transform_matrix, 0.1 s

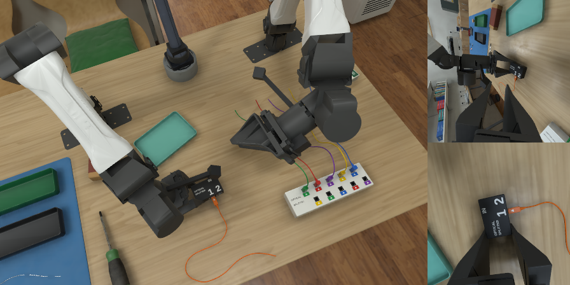R 384 -134 15, 3 29 -96, 100 -7 1, 44. L 370 -11 156, -2 -85 -52, 11 51 -85, 28. Camera 599 -151 687, -42 15 -89, 46 88 -7
right matrix: 0.060 0.998 0.029 0.384 0.954 -0.066 0.294 -0.134 0.295 0.010 -0.955 0.015; gripper: 0.044
left matrix: -0.994 0.106 -0.024 0.370 0.075 0.514 -0.855 -0.011 -0.079 -0.851 -0.519 0.156; gripper: 0.028

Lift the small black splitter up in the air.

right matrix: 0.061 0.998 0.018 0.382 0.954 -0.064 0.292 -0.135 0.293 -0.001 -0.956 0.016; gripper: 0.034
left matrix: -0.994 0.102 -0.031 0.370 0.079 0.509 -0.857 -0.012 -0.072 -0.855 -0.514 0.155
